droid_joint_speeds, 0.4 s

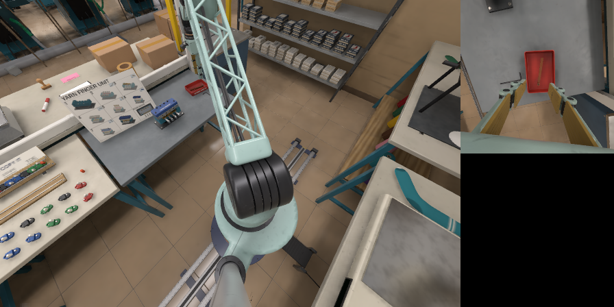R joints 42 64 60 0 56 -102, 789 -687 954, 1 -1 -100, 86 -51 1, 66. Torso joints 240. Base. Camera 14 152 1653, 26 -44 -86, -86 -51 0

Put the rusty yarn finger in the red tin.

[0.00, -0.36, 0.50, -0.02, -0.15, 0.01, 0.54, 0.000, 0.000, 0.000, 0.000]
